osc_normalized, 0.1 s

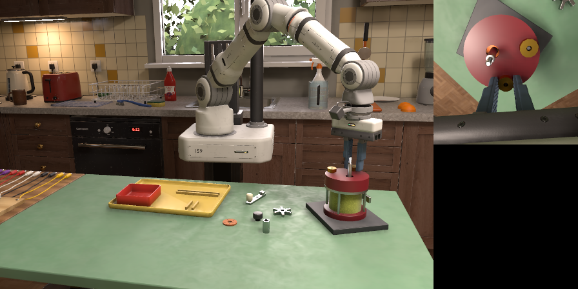R 537 440 132, 0 -1 -100, -59 -81 1, 21. Base. Camera 1568 271 438, -96 -17 -24, -17 99 -2

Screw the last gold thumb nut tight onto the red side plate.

[0.000, 0.000, 0.000, 0.000, 0.000, 0.000, 0.99, 0.000, 0.000, 0.000]
